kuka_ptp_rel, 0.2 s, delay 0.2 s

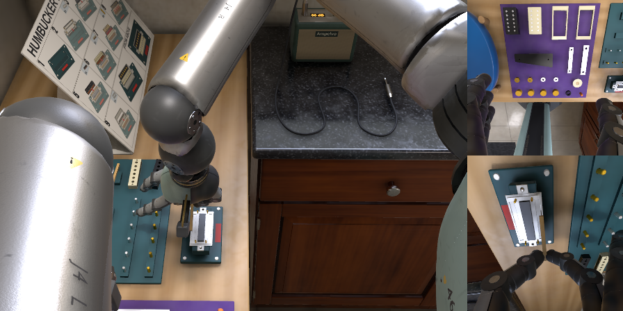R joints 107 52 -127 122 -79 -14 153, 439 -359 58, 8 -30 -95, 99 10 5, 0, tips 0 -10 145, 23 89 140, 0 8 147, -23 86 141. L joints 130 4 -116 97 -62 37 -86, 485 -28 256, 0 0 -100, 0 -100 0, 126, tips 0 76 145, 23 -74 147, 0 -74 147, -23 -74 147. Torso joints 718. Base. Camera 311 150 769, 7 -66 -75, -100 -10 0

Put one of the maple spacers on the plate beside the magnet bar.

R: PTP_REL {A1 -0.67, A2 -0.10, A3 -0.12, A4 -0.28, A5 0.43, A6 -0.57, A7 -0.06}
R: GRIP(0.0)
